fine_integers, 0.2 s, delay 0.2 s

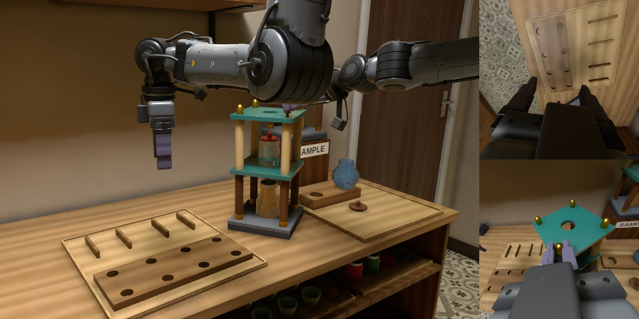R 381 -7 1163, 90 17 -41, 18 -98 1, 16. L 387 333 1073, 0 0 -100, 96 -28 0, 85. Base. Camera -375 615 1292, 82 -51 -27, -53 -85 1
38053,-667,116324,-25453,-2437,-16571,1631,38651,33294,107331,-25088,-18835,10,8487,0,0,0

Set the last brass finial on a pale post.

38045,-649,115814,-25458,-2429,-16565,0,38680,33322,107336,-25087,-18835,10,8487,0,-3,0
